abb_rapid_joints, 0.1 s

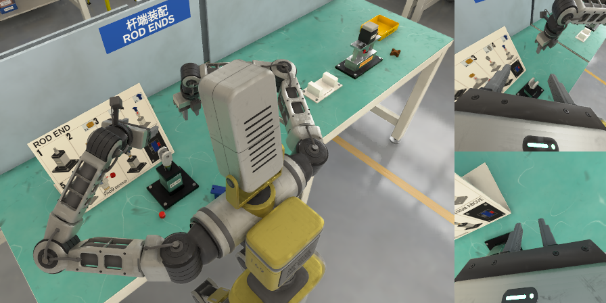R joints 104 34 -94 90 -90 89 65, 519 -153 185, 21 -5 -98, -16 -99 1, 34. L joints 83 46 -36 124 -91 83 17, 405 90 377, 52 -65 -56, -82 -56 -11, 78. Torso joints 351. Base. Camera -299 364 1100, 50 -41 -76, -66 -75 -2
T_ROB_R: MoveAbsJ [103.9,34.0,-93.8,90.4,-89.9,89.4,65.3], vmax, fine, tool0;
T_ROB_R: g_MoveTo 33.9;
T_ROB_L: MoveAbsJ [82.6,46.2,-35.7,123.8,-90.6,82.7,17.4], vmax, fine, tool0;
T_ROB_L: g_MoveTo 78.0;
Set_torso [351.1];
Set_base [0.0,0.0,0.0];

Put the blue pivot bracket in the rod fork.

T_ROB_R: MoveAbsJ [102.3,38.7,-95.1,89.0,-94.4,86.2,61.2], vmax, fine, tool0;
T_ROB_L: MoveAbsJ [82.8,41.5,-42.5,126.5,-94.8,85.3,24.3], vmax, fine, tool0;
